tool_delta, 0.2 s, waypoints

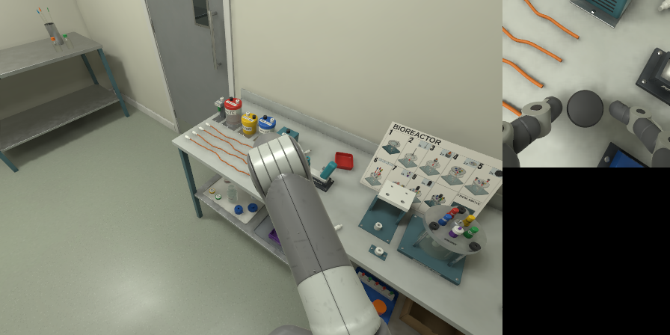R 105 809 776, 12 84 53, 99 -4 -16, 54, tips 0 -40 175, 30 124 158, 0 37 178, -30 122 159. Base. Camera 878, 0 72 70, 100 0 0

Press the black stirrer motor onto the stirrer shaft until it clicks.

R499500501500500500478t500511500i500500500m500488500r500503498
